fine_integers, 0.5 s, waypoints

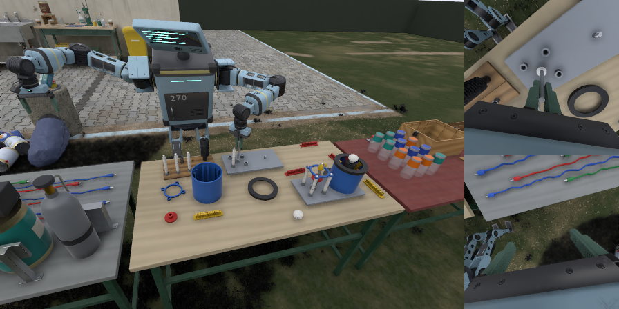R 223 -709 329, 0 0 -100, 0 -100 0, 110. L 423 255 142, 0 0 -100, 72 70 0, 11. Base. Camera 1403 -49 833, -78 21 -59, 23 97 4
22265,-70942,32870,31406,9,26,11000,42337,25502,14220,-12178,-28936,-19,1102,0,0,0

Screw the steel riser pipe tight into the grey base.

22267,-70942,32872,31404,9,26,11000,42338,25504,14221,1096,-31373,-8,2602,-1,-3,0
